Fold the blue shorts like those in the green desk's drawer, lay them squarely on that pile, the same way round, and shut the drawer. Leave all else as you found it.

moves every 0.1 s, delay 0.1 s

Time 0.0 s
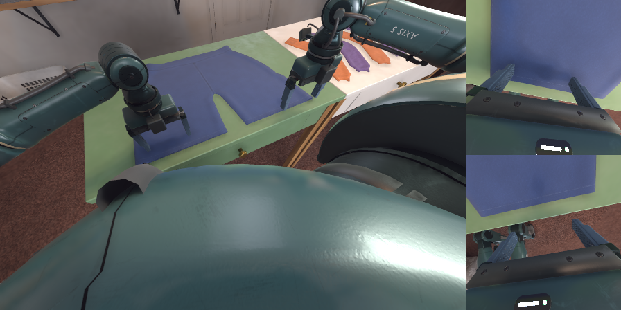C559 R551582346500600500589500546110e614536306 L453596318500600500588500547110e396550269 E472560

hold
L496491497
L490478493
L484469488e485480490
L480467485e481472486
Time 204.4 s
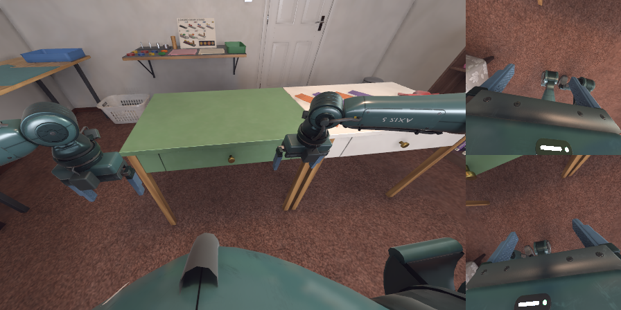C543 R549593336499598517600500506110e615526293 L424592308501600500599499515110e370545255 E491543

hold
hold
hold
hold
hold
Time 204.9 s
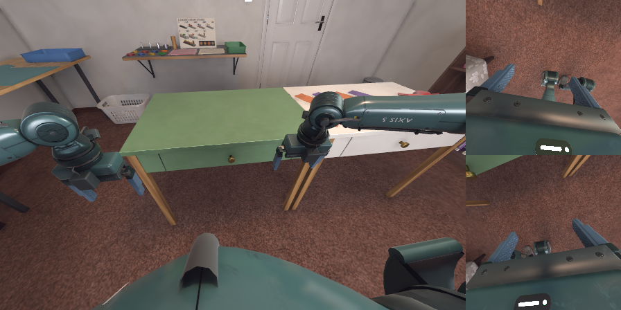C543 R549593336499598517600500506110e615526293 L424592308501600500599499515110e370545255 E491543

done
